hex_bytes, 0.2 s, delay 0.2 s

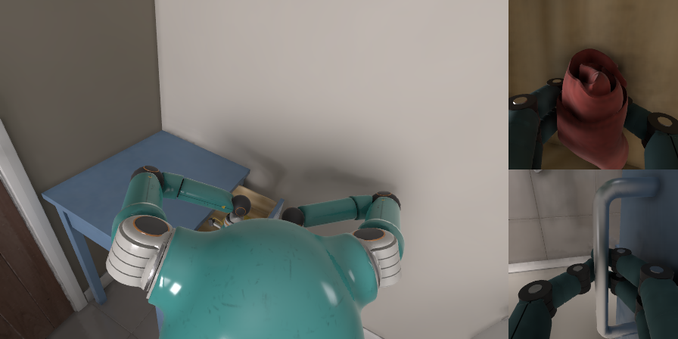R 186 830 574, -16 99 7, -88 -17 44, 0, tips 0 1 142, 12 6 146, -12 6 146. L 5 851 570, -22 96 -19, 42 27 87, 7, tips 0 11 144, 12 -13 146, -12 -13 146. Base. Camera 1530, 10 60 79, 99 -16 0

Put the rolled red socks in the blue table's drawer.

800800800800800800FFF8008008008008008008008008008068147F580080080082F80091980780070A801800709801800800800
